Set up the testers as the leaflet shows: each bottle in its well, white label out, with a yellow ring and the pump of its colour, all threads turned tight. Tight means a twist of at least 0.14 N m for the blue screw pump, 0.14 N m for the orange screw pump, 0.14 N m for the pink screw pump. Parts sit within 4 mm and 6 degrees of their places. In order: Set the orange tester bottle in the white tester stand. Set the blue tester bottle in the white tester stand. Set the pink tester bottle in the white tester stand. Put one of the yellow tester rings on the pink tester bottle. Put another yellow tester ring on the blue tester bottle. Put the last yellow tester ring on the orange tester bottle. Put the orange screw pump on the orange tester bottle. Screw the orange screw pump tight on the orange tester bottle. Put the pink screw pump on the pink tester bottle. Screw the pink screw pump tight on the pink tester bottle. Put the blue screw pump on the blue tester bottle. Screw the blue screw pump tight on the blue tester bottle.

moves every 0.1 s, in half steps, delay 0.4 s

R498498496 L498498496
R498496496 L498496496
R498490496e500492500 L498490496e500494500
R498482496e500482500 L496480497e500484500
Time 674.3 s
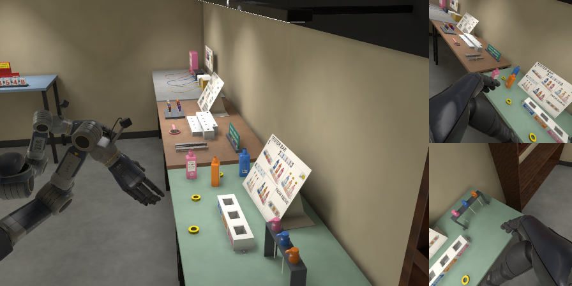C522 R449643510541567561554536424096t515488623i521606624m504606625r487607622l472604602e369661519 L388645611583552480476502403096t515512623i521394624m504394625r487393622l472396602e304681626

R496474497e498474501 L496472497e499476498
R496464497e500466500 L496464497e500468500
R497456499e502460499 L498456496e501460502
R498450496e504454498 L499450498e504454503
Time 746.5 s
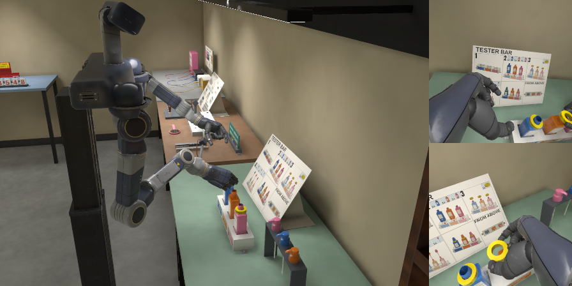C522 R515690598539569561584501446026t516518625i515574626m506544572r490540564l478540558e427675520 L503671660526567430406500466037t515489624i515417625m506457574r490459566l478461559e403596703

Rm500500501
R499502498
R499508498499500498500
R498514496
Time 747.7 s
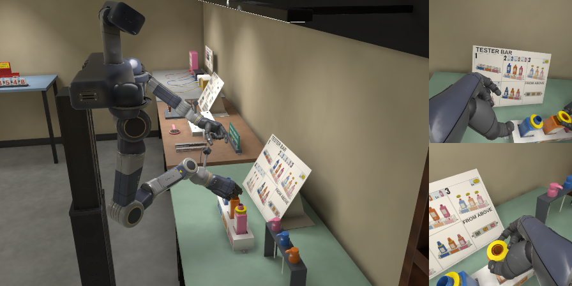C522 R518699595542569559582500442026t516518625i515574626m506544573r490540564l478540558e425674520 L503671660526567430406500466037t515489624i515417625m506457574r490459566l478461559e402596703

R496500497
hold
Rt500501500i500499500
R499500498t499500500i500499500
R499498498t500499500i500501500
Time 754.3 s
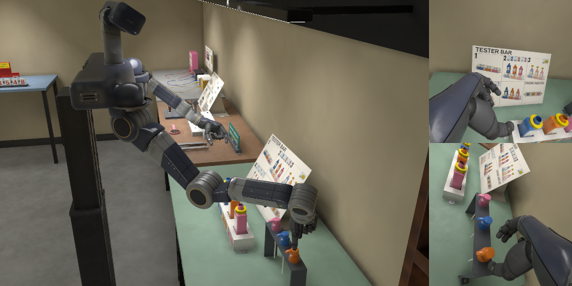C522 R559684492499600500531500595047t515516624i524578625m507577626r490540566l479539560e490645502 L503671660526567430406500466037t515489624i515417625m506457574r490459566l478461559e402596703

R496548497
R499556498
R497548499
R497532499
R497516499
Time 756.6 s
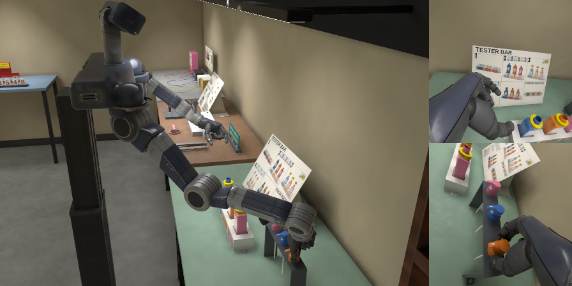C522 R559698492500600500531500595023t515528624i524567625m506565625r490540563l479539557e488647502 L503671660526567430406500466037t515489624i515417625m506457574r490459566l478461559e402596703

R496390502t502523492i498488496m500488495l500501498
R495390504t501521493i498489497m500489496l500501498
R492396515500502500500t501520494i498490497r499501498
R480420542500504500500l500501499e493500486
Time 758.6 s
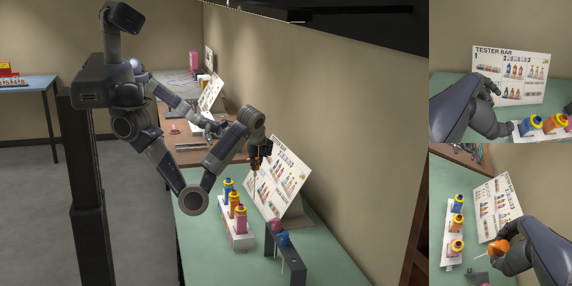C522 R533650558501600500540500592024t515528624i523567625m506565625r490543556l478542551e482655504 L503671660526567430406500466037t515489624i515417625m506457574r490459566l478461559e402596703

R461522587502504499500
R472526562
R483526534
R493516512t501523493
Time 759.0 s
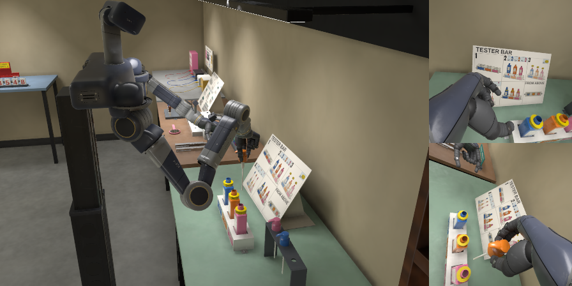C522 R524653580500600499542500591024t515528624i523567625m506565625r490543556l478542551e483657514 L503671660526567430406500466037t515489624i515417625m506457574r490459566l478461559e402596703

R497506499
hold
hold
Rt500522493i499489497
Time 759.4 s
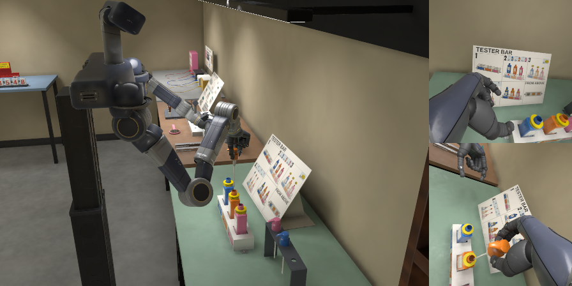C522 R518659595500600500544500590024t515528624i523567625m506565625r490543556l478542551e481659520 L503671660526567430406500466037t515489624i515417625m506457574r490459566l478461559e402596703

hold
R498498496t500521493
R499498494i499490497
hold
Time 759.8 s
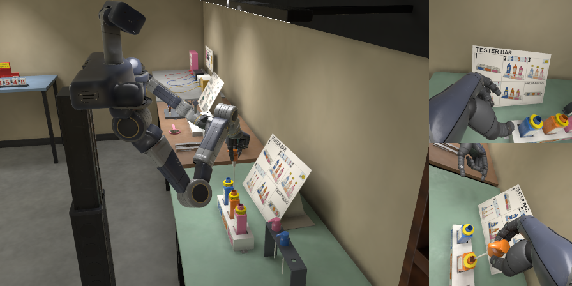C522 R518660595501600500544500590024t515527624i523567625m506565625r490543556l478542551e481659520 L503671660526567430406500466037t515489624i515417625m506457574r490459566l478461559e402596703

Rt501521493
Rt502522493i498490497
hold
R498506496t502523493i499489497
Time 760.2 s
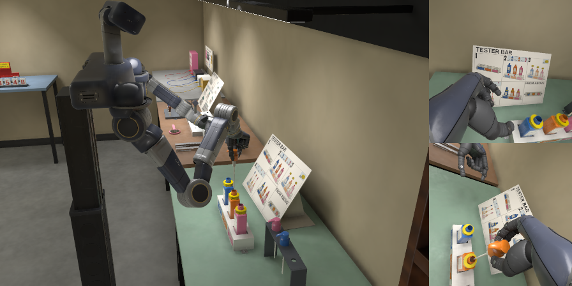C522 R518660595501600500544500590024t514527624i524567625m506565625r490543556l478542551e481659520 L503671660526567430406500466037t515489624i515417625m506457574r490459566l478461559e402596703

R498520496e494504492
R499536498499500503500e484512490
R499548498
R498564496
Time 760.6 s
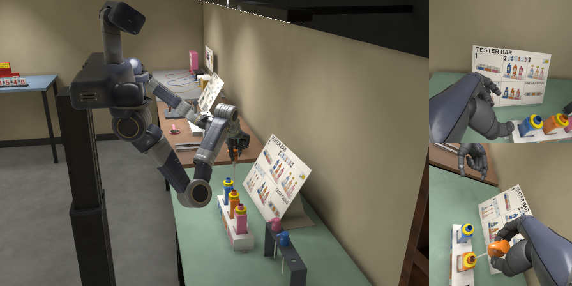C522 R518660595501600500544500590024t514527624i523567625m506565625r490543556l478542551e481659520 L503671660526567430406500466037t515489624i515417625m506457574r490459566l478461559e402596703

R498578496
R496586497
R496584497
R498570496
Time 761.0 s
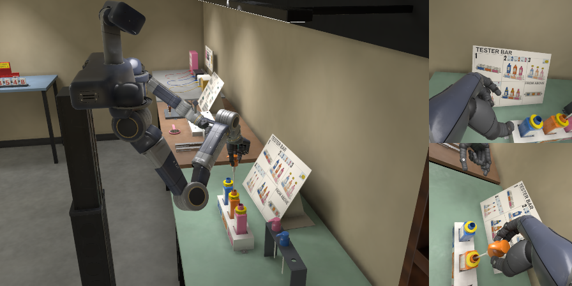C522 R518667595499600499544501590024t514527624i524566625m506565625r490543556l478542551e477662519 L503671660526567430406500466037t515489624i515417625m506457574r490459566l478461559e402596703

R498550496
R499528498
R499510498t503522493i498490497
hold
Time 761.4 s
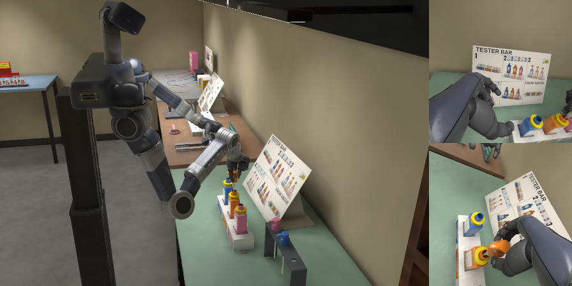C522 R518685595499600499544501590024t514527624i524566625m506565625r490543556l478542551e465668518 L503671660526567430406500466037t515489624i515417625m506457574r490459566l478461559e402596703

hold
hold
R498496496502496499500t502524493i498489497m499488495
R499496498502492499500
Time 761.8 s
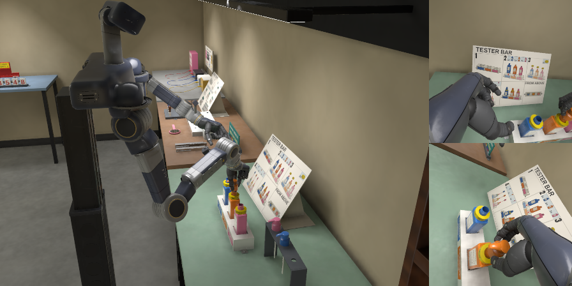C522 R518693595499600499544501590024t514527624i524566625m506565625r490543556l478542551e461670518 L503671660526567430406500466037t515489624i515417625m506457574r490459566l478461559e402596703

R499496498501488497500
R499496498502484499500
R500496496500486500500t502522493
R500496496500490500500
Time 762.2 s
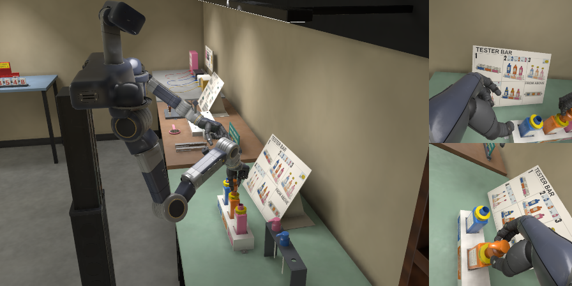C522 R518693595500600500543500590024t515527624i524566625m506565625r490543556l478542551e461670518 L503671660526567430406500466037t515489624i515417625m506457574r490459566l478461559e402596703

hold
hold
R497504499t501521493i499489497m501489495
R497510499
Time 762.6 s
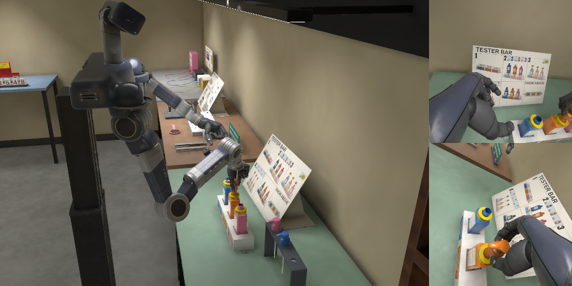C522 R519692595500600500533500594024t515527624i523567625m505565625r490543556l478542551e463669517 L503671660526567430406500466037t515489624i515417625m506457574r490459566l478461559e402596703

R496514497
R498516496
R499514498
R499510498t501523493
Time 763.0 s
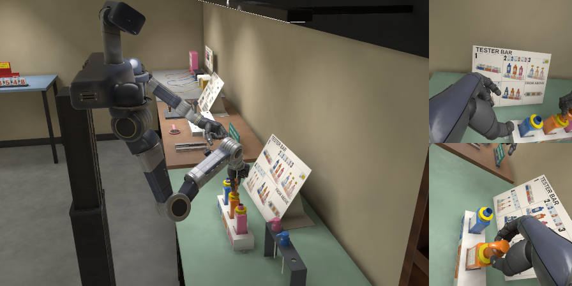C522 R519692595500600500532500595024t515527624i523567625m506565625r490543556l478542551e463669517 L503671660526567430406500466037t515489624i515417625m506457574r490459566l478461559e402596703

R498506496
hold
hold
R496500497500526500500
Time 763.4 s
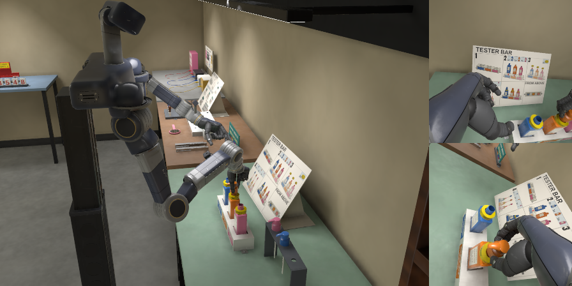C522 R519696595500600500532500595024t515527624i524566625m507565625r490543556l478542551e462670517 L503671660526567430406500466037t515489624i515417625m506457574r490459566l478461559e402596703

R496500497500556500500
R496500497500580500500
R496500497500594500500
R496502497500602500500
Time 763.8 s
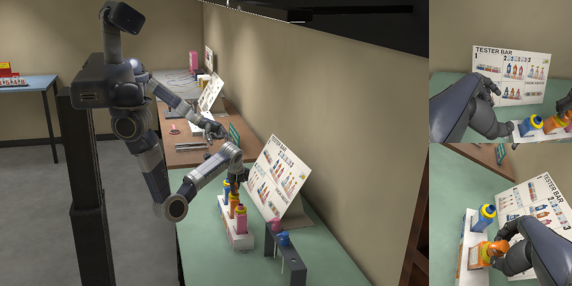C522 R519696595500600500532500595024t515527624i524566625m507565625r490543556l478542551e461670517 L503671660526567430406500466037t515489624i515417625m506457574r490459566l478461559e402596703

R497502499500604500500e522496523
R497502499500604500500
R497502499500604500500t504523493
R497500499499590498500
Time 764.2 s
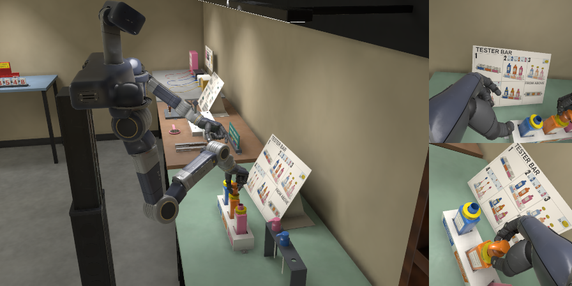C522 R518696595500600500577500564024t514527624i524566625m507565625r490543556l478542551e452673521 L503671660526567430406500466037t515489624i515417625m506457574r490459566l478461559e402596703

R497500499497566499500
R497500499498538501500
hold
hold
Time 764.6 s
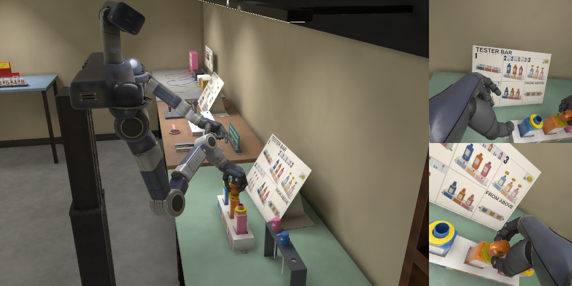C522 R518697595500600501600500491024t514527624i524566625m507565625r490543556l478542551e460671528 L503671660526567430406500466037t515489624i515417625m506457574r490459566l478461559e402596703

Rt503520494i498491497m499489496
R499496498500496500500t501509498i499496499m499495499
R499474498500486500500t500499500i500501500m500501500
R499452498502472499500t500498500i500502500m500502500
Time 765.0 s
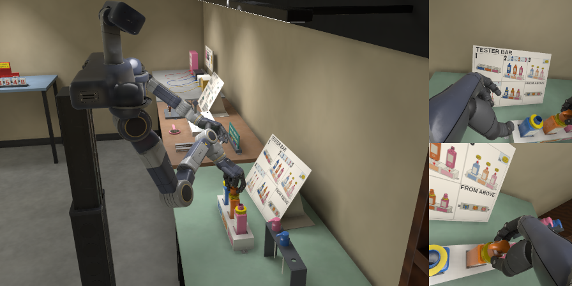C522 R518697595501600500592500460024t514527624i524566625m507565625r490543556l478542551e465668535 L503671660526567430406500466037t515489624i515417625m506457574r490459566l478461559e402596703

R498454496502442499500t500497500i500503500m501503500
R496470497500414500500t500497500i500504500m500504500e476512449
R498486496500402500500t500490500i500510500m500511500r500499502l500499501e470512446
R499494498500398500500t500489500i500510500m500512500r500498506l501498505
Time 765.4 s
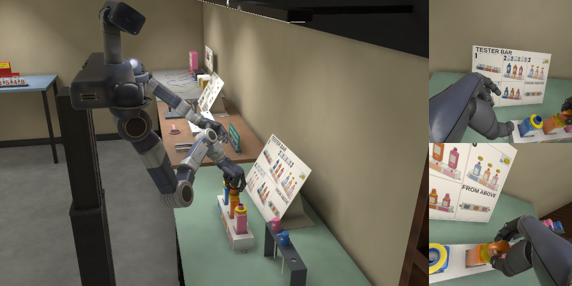C522 R518695595500600500594500465026t515526625i524567625m507566625r490543556l478542551e465668535 L503671660526567430406500466037t515489624i515417625m506457574r490459566l478461559e402596703

R499498498502396499500i500508500m500509500r500498504l500498504
R499500498502394499500m499504500r500497504l501498504
R499500498502394499500r500498503l501498503
R499500498502394499500r500499503
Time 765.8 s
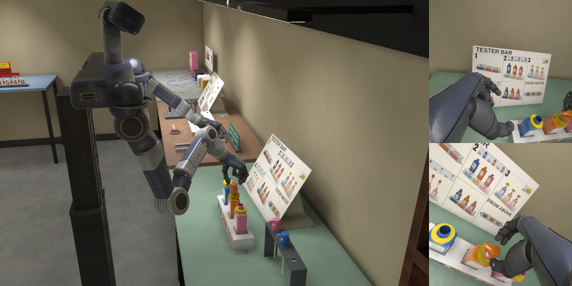C522 R518688595500600500598500521036t515521625i524573625m507572625r490543556l478542551e461671525 L503671660526567430406500466037t515489624i515417625m506457574r490459566l478461559e402596703

R500500496500396500500r500500502l500500502
R500500496500396500500r500500502
R498498496501394502500
R497498499501394502500r500501501l500501501
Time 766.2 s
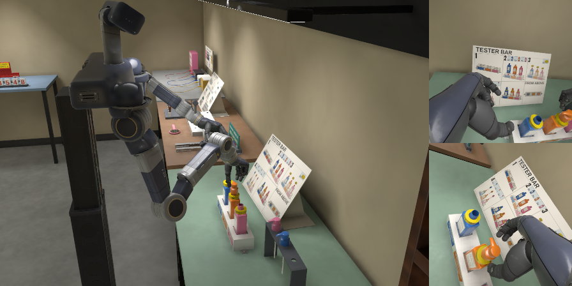C522 R518688595500600500553500585053t515513625i524581625m506581625r490539562l479539556e461670518 L503671660526567430406500466037t515489624i515417625m506457574r490459566l478461559e402596703

R497498499501394502500r500501501
R499498498500394500500r500501501
R499498498500396500500
R496498497500400500500e554428572
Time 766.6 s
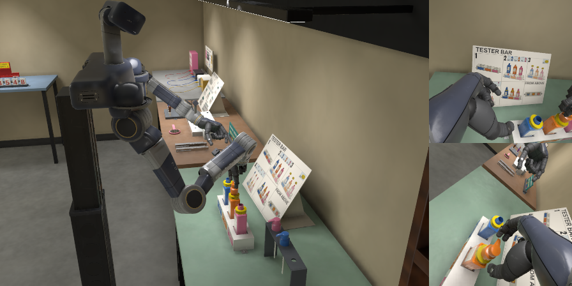C522 R518688595501600500476500597054t515512624i524581625m506581625r490539565l479538558e478661517 L503671660526567430406500466037t515489624i515417625m506457574r490459566l478461559e402596703

R496496497500416500500
R498496496500436500500
R498498496500464500500
hold
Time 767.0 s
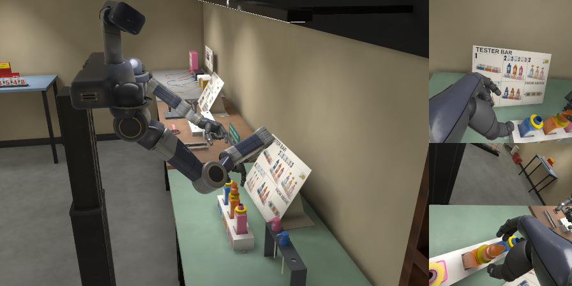C522 R518688595501600500414500551054t515512624i524581625m506581625r490540566l478539559e494646528 L503671660526567430406500466037t515489624i515417625m506457574r490459566l478461559e402596703

hold
hold
hold
R497518499t500509500i500492500m500492500
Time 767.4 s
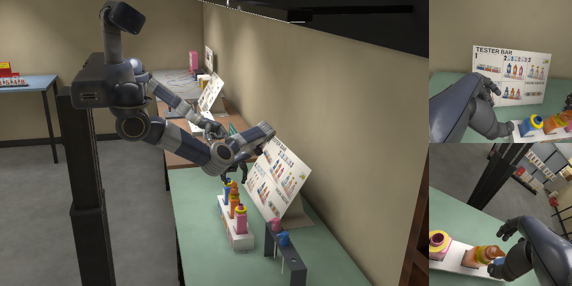C522 R518687595500600501400500504054t515512624i524581625m506581625r490540566l478539559e499637538 L503671660526567430406500466037t515489624i515417625m506457574r490459566l478461559e402596703

R498536501t500512500i500488500m500488500
R499542498t500512500i500488500m500488500
R498536496t500511500i500492500
R496522497499500498500t501510498i499495499m500495498r500500499
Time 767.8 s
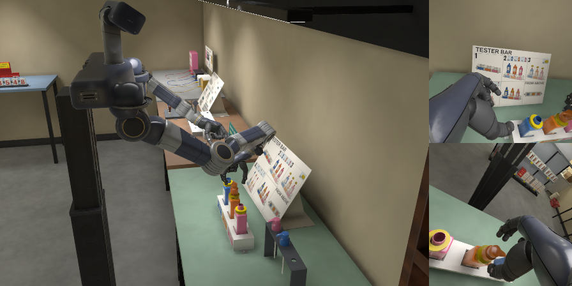C522 R518688595500600501400500504054t515512624i524581625m506581625r490540566l478539559e499637538 L503671660526567430406500466037t515489624i515417625m506457574r490459566l478461559e402596703

R496506497499504498500t503523492i498489496m500489495r500500497l501500498
R498500496500526500500t505537483i497481493m499482492
R498500496500554500500t505539481i498480493m499481492r500500497l501500497
R498500496500578500500t505539480i497477492m499479491r500500497e478544433
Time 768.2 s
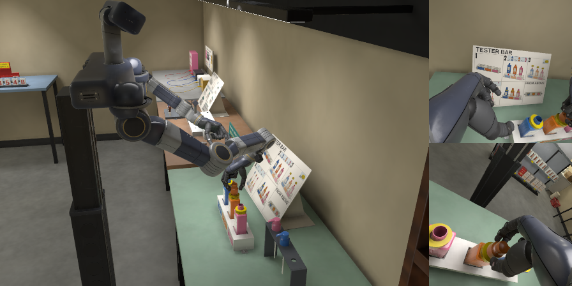C522 R518696595500600500400500504028t515525625i524568625m506568625r490540566l478539559e498639540 L503671660526567430406500466037t515489624i515417625m506457574r490459566l478461559e402596703

R496500497502594499500t505539481m500479491l500500498
R496500497502600499500t505537483i497478493m501480492r500500497l500500498
R496500497500602500500t504534485i498480493m501482493l500501498
R497500499500602500500t504531487i498482494m501484494r500501497l500501498
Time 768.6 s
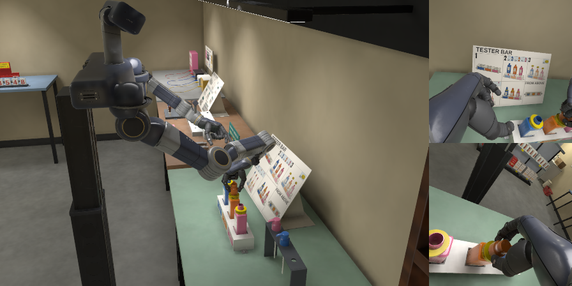C522 R518697595500600499403500524023t515529623i524567625m505567624r490540563l479539557e496642535 L503671660526567430406500466037t515489624i515417625m506457574r490459566l478461559e402596703

R497502499502600499500t504526490i497486496m500486495l500501498
R497502499501600497500t504522492i498488496m500488496r500501498l500501498e413552479
R497500499499602498500t503520494i498489497m500489496l500501498
R497502499500600500500t503519494i498490497m500490496r499501499
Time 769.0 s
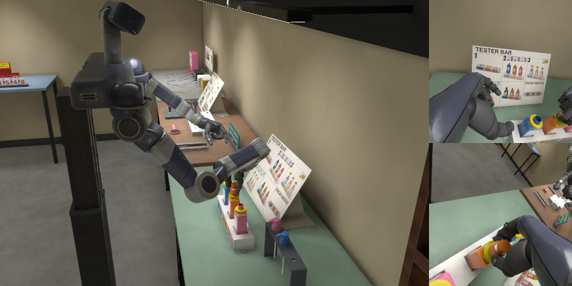C522 R518697595500600499444500583022t514529624i524566625m506566625r490540560l479540554e485656520 L503671660526567430406500466037t515489624i515417625m506457574r490459566l478461559e402596703

R497502499500600500500l500501499
R497500499499602498500m500491497r499501499
R497500499499602498500t504524492i498488496m500489496r500501499
R497502499498600501500t505527490i498487496m500487495r500501499
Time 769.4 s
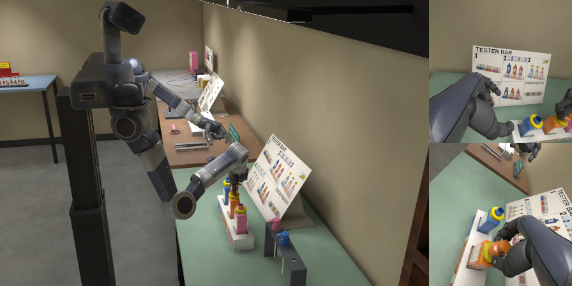C522 R518697595500600500518500598023t514528624i524566625m506566625r491541557l478541552e466668516 L503671660526567430406500466037t515489624i515417625m506457574r490459566l478461559e402596703

R497502499498600501500t505528490i498486496
R499502498497602499500
R499502498497598499500
R497500499497580499500
